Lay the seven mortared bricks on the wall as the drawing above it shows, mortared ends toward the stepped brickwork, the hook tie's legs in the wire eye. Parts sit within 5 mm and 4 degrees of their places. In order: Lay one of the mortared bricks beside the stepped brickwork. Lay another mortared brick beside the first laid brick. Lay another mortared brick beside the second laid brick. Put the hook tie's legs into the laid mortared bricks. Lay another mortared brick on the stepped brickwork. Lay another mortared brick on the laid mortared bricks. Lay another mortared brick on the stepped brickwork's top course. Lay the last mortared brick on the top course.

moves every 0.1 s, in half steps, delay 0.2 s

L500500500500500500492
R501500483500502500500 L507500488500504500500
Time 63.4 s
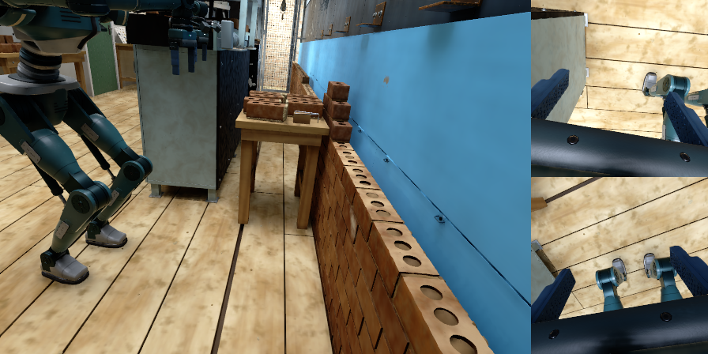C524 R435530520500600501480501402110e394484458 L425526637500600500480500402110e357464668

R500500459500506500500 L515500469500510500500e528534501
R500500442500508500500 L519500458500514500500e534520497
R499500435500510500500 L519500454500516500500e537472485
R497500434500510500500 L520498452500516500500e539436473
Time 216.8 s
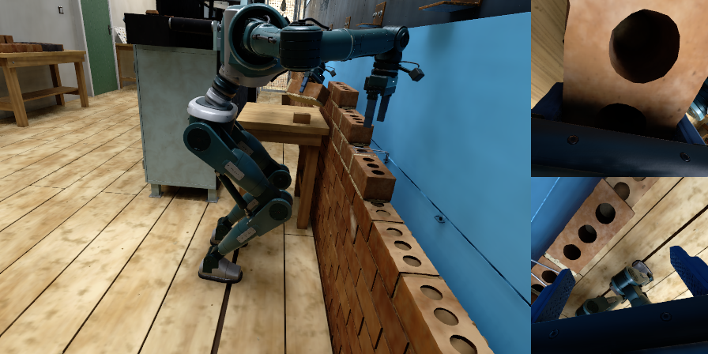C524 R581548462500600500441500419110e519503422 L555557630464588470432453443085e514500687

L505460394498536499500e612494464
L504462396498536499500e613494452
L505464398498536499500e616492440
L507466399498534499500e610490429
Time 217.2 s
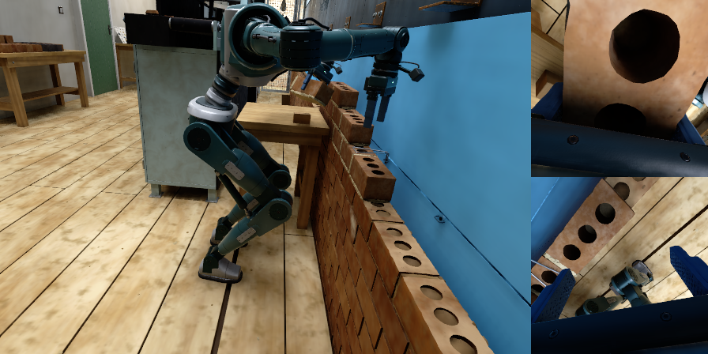C524 R581548462500600500441500419110e519503422 L556551607457588481419453464085e537500679

L508466404498530499500e599492422
L507466410498530499500e588490418
L506470418499528497500e576486417
Re502504501 L508472423500526496500e563482422
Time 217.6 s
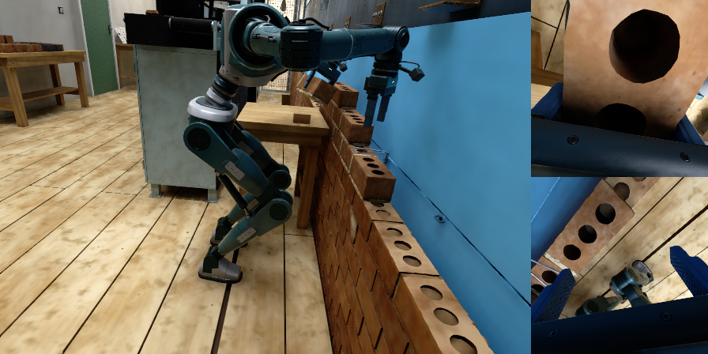C524 R581548462500600500441500419110e519503422 L557547588454589492413453485085e559499663

L508476434500522496500e549484429
L509476443500518496500e538484434
L506476455500514496500e527484451
L505480467499512497500e519488460
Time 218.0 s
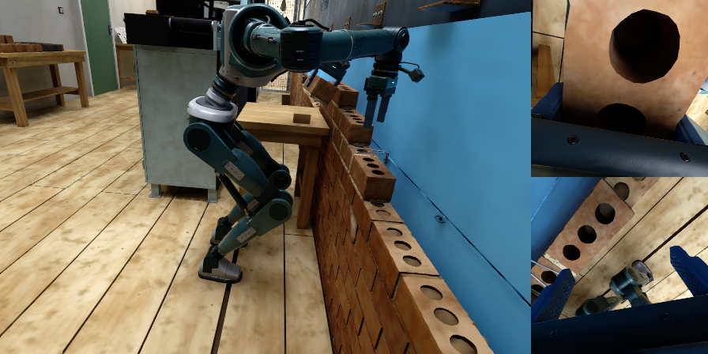C524 R581548462500600500441500419110e519503422 L558544574456590501410456500085e570496647

L503486482e509490478
Le502492494
hold
hold
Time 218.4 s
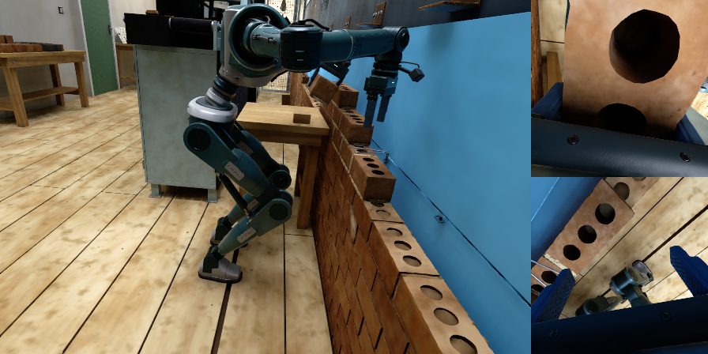C524 R581549462500600500441500419110e519503422 L558543569458591502410457505085e573495642

L503486499
hold
L508488501
L520494504501500503500
L536498508500500504500
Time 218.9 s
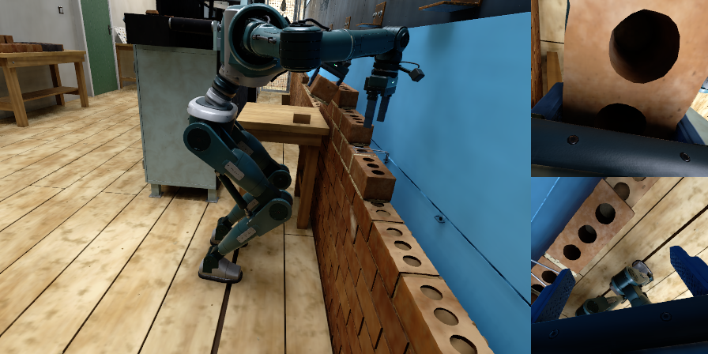C524 R581548462500600500441500419110e519503422 L558543569458591502410458505085e573495642

L547500513
L555502519
L565504525e498500506
L569504522501498498500e499500502
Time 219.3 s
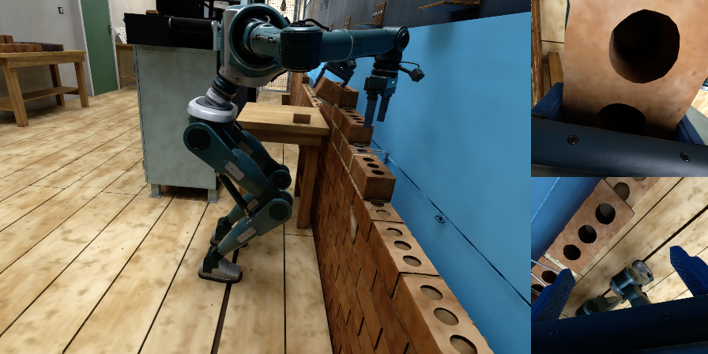C524 R581549462500600500441500419110e519503422 L566545571456590502411456506085e572498642

L563502515502500496500e502496496
L562504506501500487500e506498492
L569504501500500474500e502490494
L572506499499500465500e501488498
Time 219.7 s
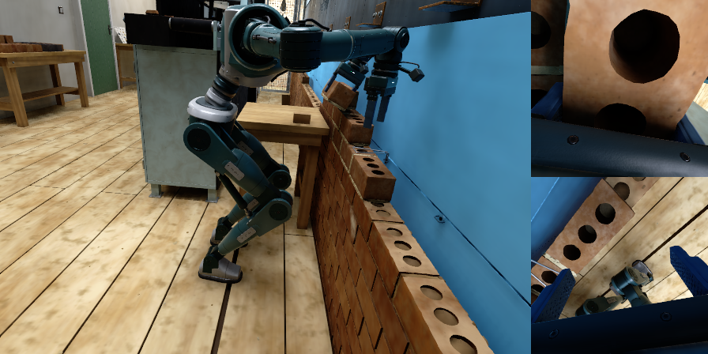C524 R581549462500600500441500419110e519503422 L580549575458591502410458506085e573499642

L568504502499500461500e498490504
L557498504497500464500e495490511
Re498502499 L537496509497500471500e490488520
L518496508498500478500e490488520
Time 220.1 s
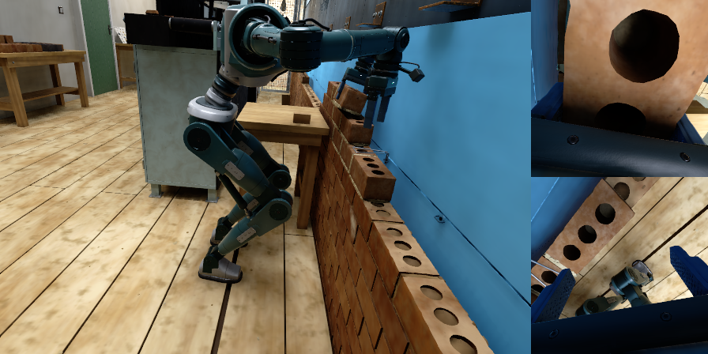C524 R582548462500600500441500419110e519502422 L595554576482598501402482506085e572498643

Re500504500 L504494506501500483500e491494516
L500492506500500489500
L498496506500500494500e497498507
Re500500500 L496500505e497500507
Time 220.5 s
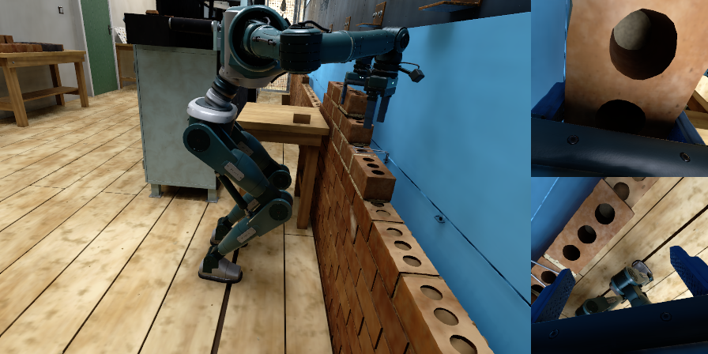C524 R582548462500600500441500419110e519503422 L598556577496600500400496506085e571497646

L498500504e498500506
L498498504e498502504
Le498498504
Le498498504
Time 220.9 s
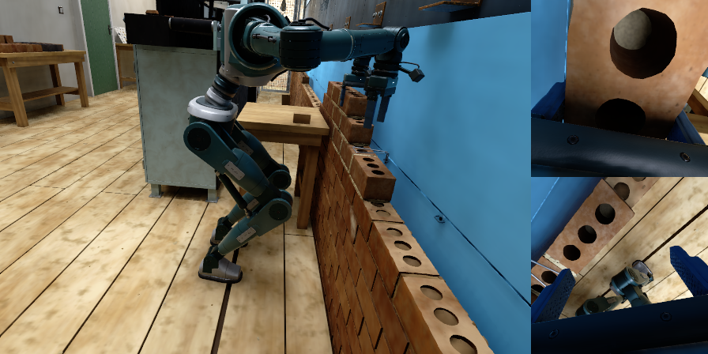C524 R581548462500600500441500419110e519503422 L598557577498600500400498505085e571498646

Le498498504
Le497498503
Le499498502
Le498498504
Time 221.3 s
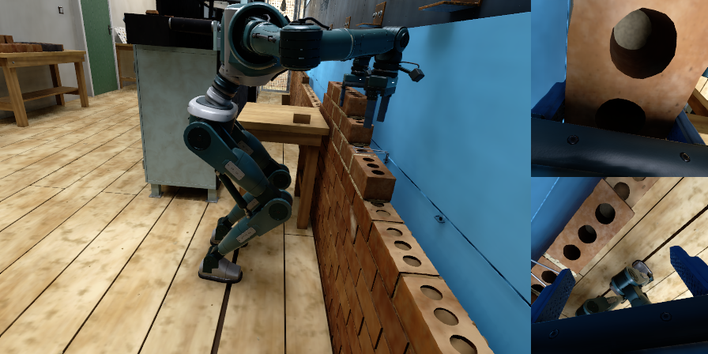C524 R581549462500600500441500419110e519503422 L598557577499600500400499505085e571498646

Le499496502
Le499496502
Le499498502
Le499498502
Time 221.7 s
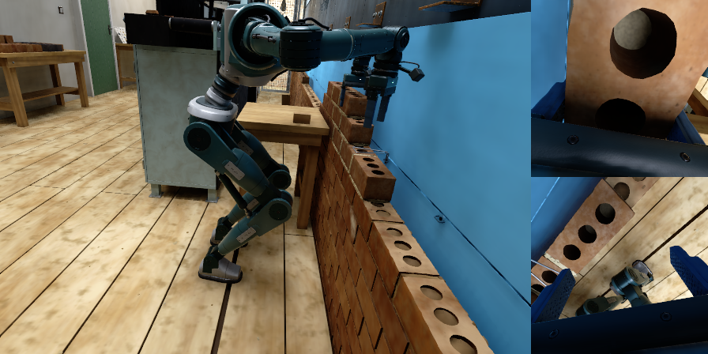C524 R581548462500600500441500419110e519503422 L598557577499600500400499505085e571498646

L501494503500500500509e499498502
L499490502e499496502
Re502500501 L500502500500502500516e500494500
Le501496498
hold
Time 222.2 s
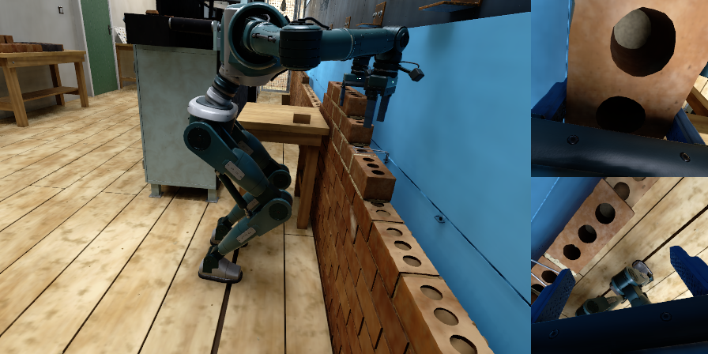C524 R581548462500600500441500419110e519502422 L598556577499600499400499506090e571497646

hold
L497492501
L497474501
L500454500
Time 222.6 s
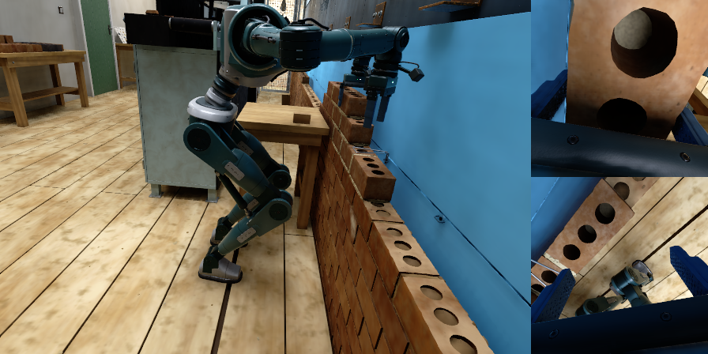C524 R581548462500600500441500419110e519503422 L598557577499600500400499506102e571497646

L500438500
L493426501
L481418503500498500500
L460426507e485458515
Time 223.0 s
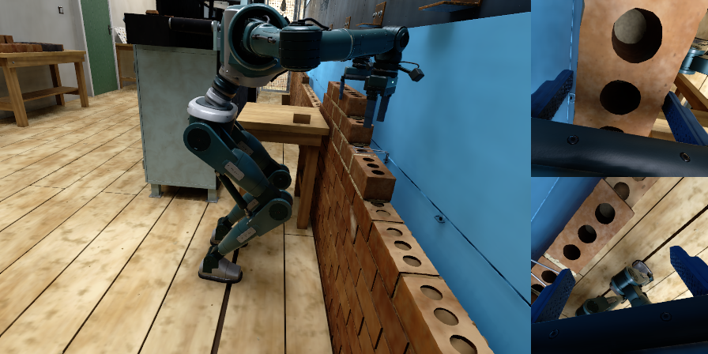C524 R581549462500600500441500419110e519503422 L598546577499600499400499506102e570492646

L436448514500500500500
L419466518
L412476520500500500500
L417482518
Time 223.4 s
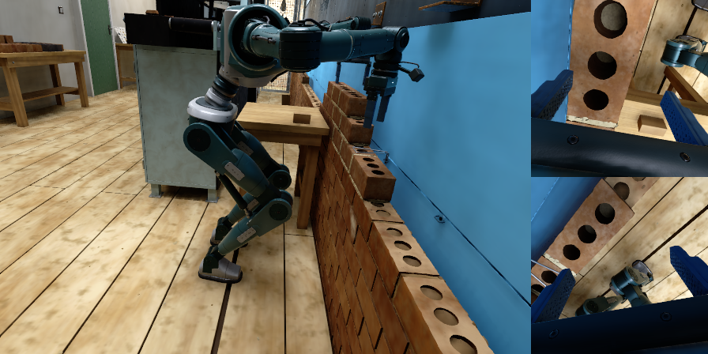C524 R581549462500600500441500419110e519503422 L587533580499600500400499506102e566485652

L429484514
L445486512
L458490508
L474496506500500500500
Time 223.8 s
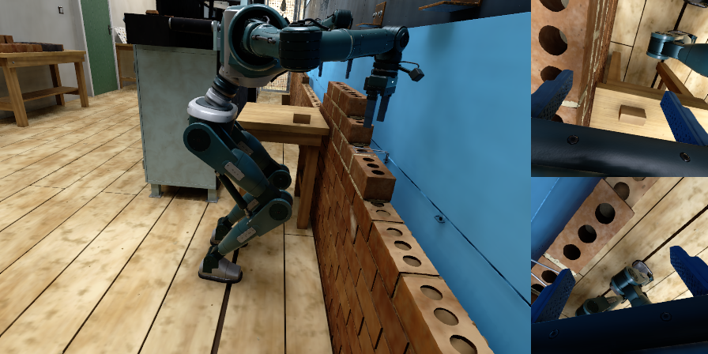C524 R581548462500600500441500419110e519503422 L571529583500600500400500506102e562483657

L488498502
hold
L500500500
hold
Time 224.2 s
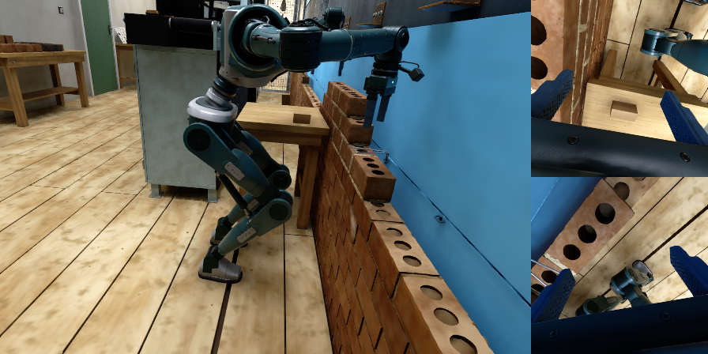C524 R581548462500600500441500419110e519503422 L566528584500600500400500506102e561483658

hold
hold
hold
hold
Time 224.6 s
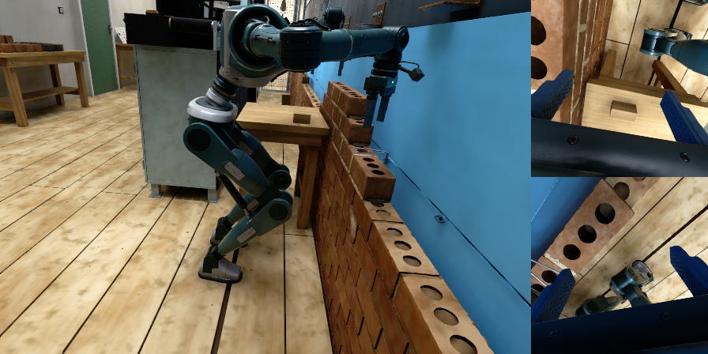C524 R581548462500600500441500419110e519503422 L566528584500600500400500506102e561483658

hold
hold
hold
hold
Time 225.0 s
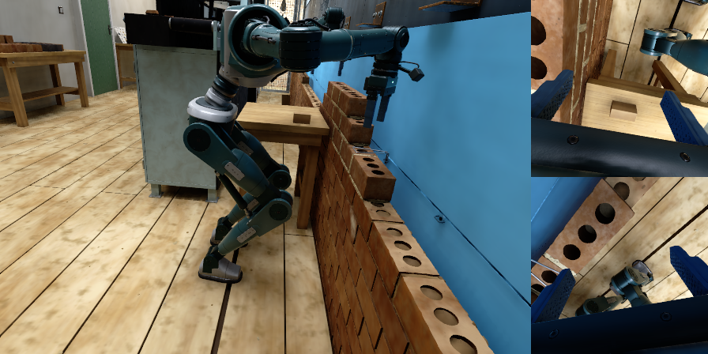C524 R581548462500600500441500419110e519503422 L566528584500600500400500506102e561483658

done
